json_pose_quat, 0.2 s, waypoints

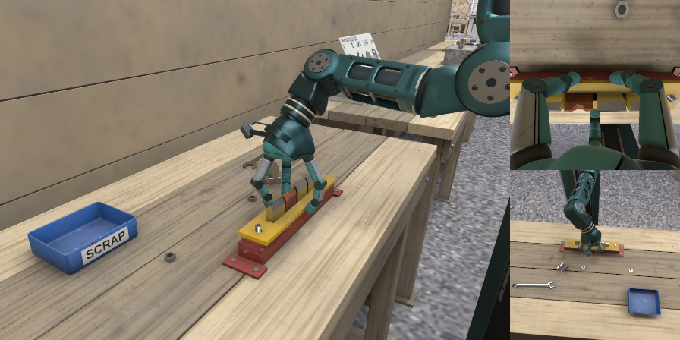R 334 -89 49, 0 0 -100, -81 -58 0, 63, tips 0 -35 151, 30 17 151, -42 25 152. Base. Camera 301 563 389, 13 -91 -40, -99 -15 1
{"arm": {"position": [0.334, -0.089, 0.049], "rotation": [0.002, -0.889, 0.457, 0.001], "gripper": 0.063, "thumb": [0.000, -0.035, 0.151], "index": [0.030, 0.017, 0.151], "middle": [-0.042, 0.025, 0.152]}, "base": [0.000, 0.000, 0.000]}

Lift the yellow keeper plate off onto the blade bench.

{"arm": {"position": [0.332, -0.088, 0.057], "rotation": [0.002, -0.889, 0.458, 0.000], "gripper": 0.047, "thumb": [0.000, -0.024, 0.147], "index": [0.012, 0.007, 0.144], "middle": [-0.012, 0.007, 0.143]}}
